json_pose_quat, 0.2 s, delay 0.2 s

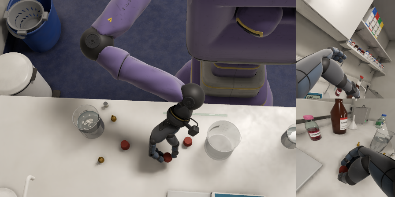R 528 -257 56, 53 19 -83, 17 -98 -11, 21, tips 17 19 106, 26 56 107, 7 56 107. L 409 40 424, 16 -98 -7, -91 -12 -39, 83, tips 17 11 104, 26 -92 107, 7 -92 107. Camera 759 -228 1055, -37 -9 -92, -7 100 -7
{"right": {"position": [0.528, -0.257, 0.056], "rotation": [0.079, -0.953, -0.065, -0.284], "gripper": 0.021, "thumb": [0.017, 0.019, 0.106], "index": [0.026, 0.056, 0.107], "middle": [0.007, 0.056, 0.107]}, "left": {"position": [0.409, 0.040, 0.424], "rotation": [0.329, 0.453, -0.575, 0.596], "gripper": 0.083, "thumb": [0.017, 0.011, 0.104], "index": [0.026, -0.092, 0.107], "middle": [0.007, -0.092, 0.107]}}

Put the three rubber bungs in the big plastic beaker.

{"right": {"position": [0.528, -0.257, 0.067], "rotation": [0.079, -0.954, -0.064, -0.283], "gripper": 0.003, "thumb": [0.017, 0.031, 0.104], "index": [0.026, 0.050, 0.105], "middle": [0.007, 0.052, 0.106]}}
